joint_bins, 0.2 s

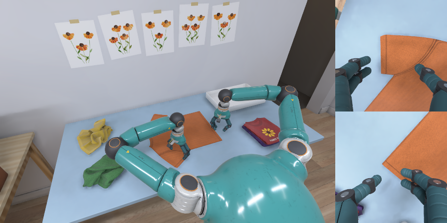R joints 130 70 -83 113 106 -87 26, 474 -147 94, 1 0 -100, 71 71 0, 35, tips 0 -27 145, 12 26 146, -12 26 146. L joints 117 72 -69 127 -78 90 113, 411 146 68, 0 -1 -100, 86 51 0, 82, tips 0 54 146, 12 -46 147, -12 -46 147. Torso joints 320. Base. Camera -197 360 843, 77 -21 -60, -31 -95 -6

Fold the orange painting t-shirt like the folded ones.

124 127 125 130 123 133 129 73 128 128 128 128 128 128 128 128 128 130 130 120 130 124 121 129 132 128 124 128 128 133 128 128 133 128 127 128 128 128
